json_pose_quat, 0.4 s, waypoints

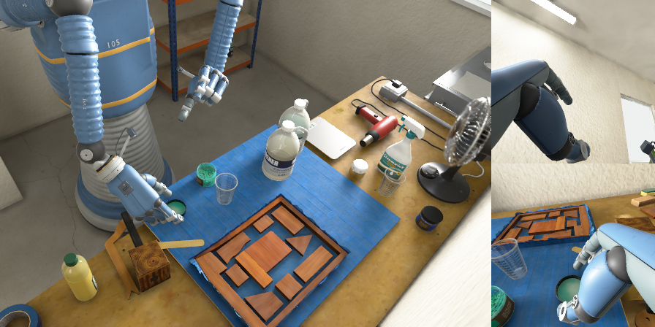R 798 -203 50, 16 59 -79, 96 -27 0, 57, tips 27 18 198, 26 132 200, 11 70 120, -18 65 106. L 687 -38 327, 48 -86 -15, -46 -10 -88, 65, tips 27 -13 198, 27 -136 200, 11 -70 119, -18 -65 106. Camera 1426 -611 1090, -43 52 -74, 68 72 11
{"right": {"position": [0.798, -0.203, 0.050], "rotation": [0.198, -0.755, -0.570, -0.258], "gripper": 0.057, "thumb": [0.027, 0.018, 0.198], "index": [0.026, 0.132, 0.200], "middle": [0.011, 0.070, 0.120], "ring": [-0.018, 0.065, 0.106]}, "left": {"position": [0.687, -0.038, 0.327], "rotation": [0.013, -0.357, 0.669, -0.652], "gripper": 0.065, "thumb": [0.027, -0.013, 0.198], "index": [0.027, -0.136, 0.200], "middle": [0.011, -0.070, 0.119], "ring": [-0.018, -0.065, 0.106]}}

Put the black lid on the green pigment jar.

{"right": {"position": [0.799, -0.200, 0.030], "rotation": [0.197, -0.751, -0.574, -0.260], "gripper": 0.058, "thumb": [0.027, 0.017, 0.198]}, "left": {"thumb": [0.027, -0.012, 0.198], "index": [0.027, -0.137, 0.200], "middle": [0.011, -0.070, 0.120], "ring": [-0.018, -0.064, 0.106]}}
